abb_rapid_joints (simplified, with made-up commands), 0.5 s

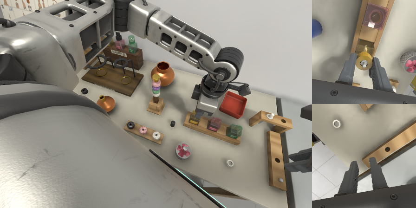R joints 72 58 -79 126 -100 92 -13, 350 -209 143, 0 0 -100, 98 -18 0, 22. L joints 85 25 -102 109 -99 78 11, 373 56 96, 0 0 -100, -96 -29 0, 28. Torso joints 390. Base. Head 37 57. Camera 96 42 499, 43 33 -84, 60 -80 0
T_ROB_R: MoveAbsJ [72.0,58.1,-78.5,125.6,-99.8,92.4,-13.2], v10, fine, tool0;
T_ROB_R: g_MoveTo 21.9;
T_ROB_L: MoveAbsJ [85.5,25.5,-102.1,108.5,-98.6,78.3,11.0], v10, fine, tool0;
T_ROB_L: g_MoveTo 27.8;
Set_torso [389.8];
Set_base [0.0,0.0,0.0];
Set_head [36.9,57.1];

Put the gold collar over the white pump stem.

T_ROB_L: MoveAbsJ [86.6,25.2,-104.1,108.5,-98.3,76.3,-43.0], v20, fine, tool0;
T_ROB_L: g_MoveTo 22.3;
Set_base [-0.3,0.1,0.0];
